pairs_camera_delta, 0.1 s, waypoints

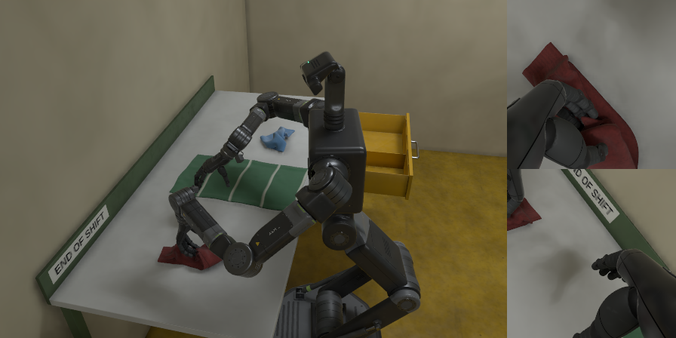R -158 65 1710, -4 84 54, -98 7 -19, 96, tips 15 -12 123, 21 106 124, 4 106 125, -12 106 122, -28 104 102. L -183 276 1563, 64 70 32, 74 -44 -51, 35, tips 15 -22 124, 21 -72 125, 4 -72 125, -12 -72 121, -28 -74 109. Base. Camera 1932, -5 -83 -56

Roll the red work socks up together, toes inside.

R: position x=+0 y=+0 z=+0 rotation rx=+0.1 ry=+0.4 rz=+0.0 thumb thumb_x=+0 thumb_y=+0 thumb_z=+0 index index_x=+0 index_y=+0 index_z=+0 middle middle_x=+0 middle_y=+1 middle_z=+0 ring ring_x=+0 ring_y=+0 ring_z=+0 little little_x=+0 little_y=+1 little_z=+0 | L: position x=-3 y=+0 z=+0 rotation rx=-0.2 ry=-0.1 rz=+0.2 grip=-1 thumb thumb_x=+0 thumb_y=+0 thumb_z=+0 index index_x=+0 index_y=-1 index_z=+0 middle middle_x=+0 middle_y=-1 middle_z=+0 ring ring_x=+0 ring_y=+0 ring_z=+1 little little_x=+0 little_y=+0 little_z=+0 | base forward=+1 left=+0 turn_left=+0.0
